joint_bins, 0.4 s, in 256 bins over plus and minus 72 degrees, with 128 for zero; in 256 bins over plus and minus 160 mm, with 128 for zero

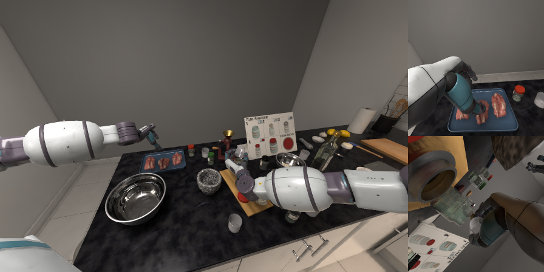R joints 97 22 -123 100 -31 -60 27, 798 68 1055, 98 -16 11, 17 97 -16, 44, tips 21 26 153, 30 89 155, 6 91 155. L joints 75 88 -75 117 34 -55 107, 654 533 1113, 45 -19 -87, -64 -75 -17, 73, tips 22 -11 154, 30 -105 155, 6 -104 155. Torso joints 551. Base. Camera 135 33 1555, 80 31 -51, 37 -93 0

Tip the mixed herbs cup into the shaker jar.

121 129 144 128 144 119 146 87 128 127 128 128 129 128 128 128 128 128 128 128 128 128 128 128 157 128 128 128 128 128 128 128 128 128 128 128 128 128
